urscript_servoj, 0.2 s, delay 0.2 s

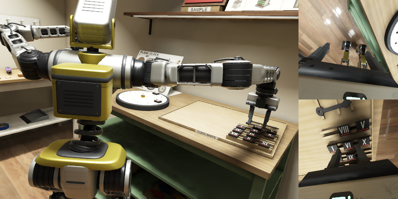R joints 74 128 -82 85 -80 86 -5, 85 -678 71, 0 0 -100, -62 -79 0, 47. L joints 114 47 -91 117 -68 97 -109, 360 162 171, 0 0 -100, 0 -100 0, 110. Torso joints 344. Base. Camera -744 -204 388, 96 -2 -29, 1 -100 8
servoj([1.2997, 2.2390, -1.4379, 1.4824, -1.3938, 1.5063, -0.0838]) # right
rq_move(147) # right
servoj([1.9908, 0.8181, -1.5912, 2.0343, -1.1845, 1.6948, -1.9019]) # left
rq_move(0) # left
set_torso([0.344])
set_base([0.000, 0.000, 0.0000])

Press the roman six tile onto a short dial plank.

servoj([1.3045, 2.2376, -1.4595, 1.4868, -1.3973, 1.4871, -0.0811]) # right
set_base([0.000, 0.000, 0.0002])
